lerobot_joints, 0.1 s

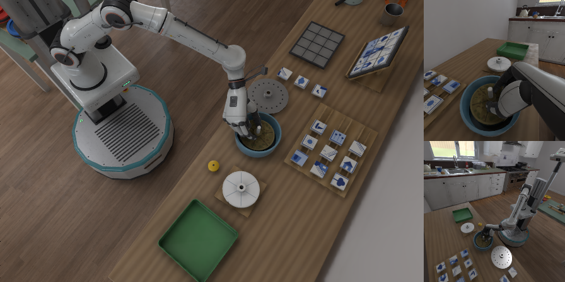R joints -38 46 75 -77 65 135, 780 340 64, 54 21 -82, 37 -93 0, 14, tips 22 41 177, 22 92 178, 9 62 105, -14 57 93, -30 56 84. Torso joints 418. Camera 1050 -104 1092, -32 25 -91, 68 74 -3
{"j1.pos": -37.9, "j2.pos": 46.1, "j3.pos": 74.9, "j4.pos": -77.0, "j5.pos": 64.6, "j6.pos": 135.2, "grip.pos": 11, "thumb_x.pos": 21.6, "thumb_y.pos": 41.5, "thumb_z.pos": 176.7, "index_x.pos": 22.1, "index_y.pos": 92.3, "index_z.pos": 178.1, "middle_x.pos": 8.8, "middle_y.pos": 62.0, "middle_z.pos": 105.3, "ring_x.pos": -13.8, "ring_y.pos": 56.9, "ring_z.pos": 93.4, "little_x.pos": -30.2, "little_y.pos": 56.0, "little_z.pos": 84.2, "t1.pos": 417.7}

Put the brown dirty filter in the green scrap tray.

{"j1.pos": -37.9, "j2.pos": 46.1, "j3.pos": 74.9, "j4.pos": -77.0, "j5.pos": 64.6, "j6.pos": 135.2, "grip.pos": 8, "thumb_x.pos": 21.5, "thumb_y.pos": 45.0, "thumb_z.pos": 175.9, "index_x.pos": 22.0, "index_y.pos": 88.3, "index_z.pos": 178.0, "middle_x.pos": 8.3, "middle_y.pos": 62.2, "middle_z.pos": 105.3, "ring_x.pos": -13.8, "ring_y.pos": 57.0, "ring_z.pos": 93.6, "little_x.pos": -29.8, "little_y.pos": 56.0, "little_z.pos": 84.2, "t1.pos": 417.7}
